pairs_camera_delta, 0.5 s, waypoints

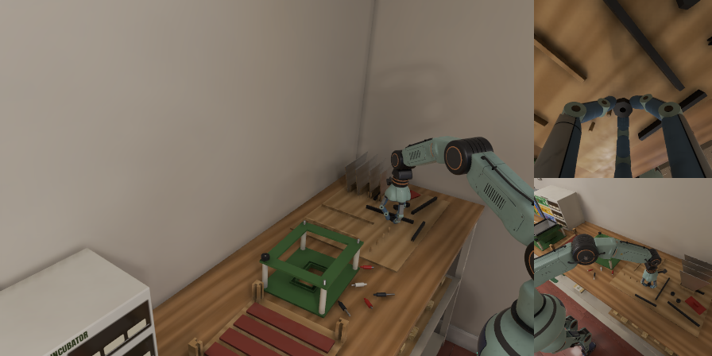R 498 157 1683, -2 90 44, 93 18 -33, 21, tips 0 -19 146, 17 9 146, -15 9 147. Base. Camera 1739, 2 -90 -44

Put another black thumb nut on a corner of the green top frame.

position x=-7 y=-8 z=-59 rotation rx=+0.5 ry=-23.1 rz=-11.6 grip=-15 thumb thumb_x=+0 thumb_y=+10 thumb_z=-5 index index_x=-13 index_y=-7 index_z=-7 middle middle_x=+14 middle_y=-8 middle_z=-7 | base forward=+0 left=+0 turn_left=+0.0
